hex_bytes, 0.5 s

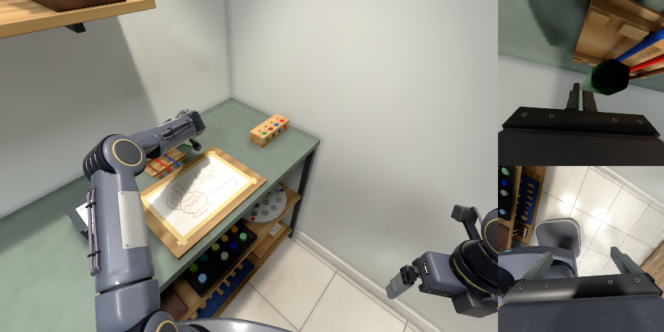R 320 462 127, 0 100 0, 98 0 -20, 110. L -337 564 721, -70 57 43, -47 8 -88, 6. Base. Camera 627, 0 71 71, 100 0 0

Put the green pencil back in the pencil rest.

80080080080080080000084A7DD8869D06FC919FFF800800800
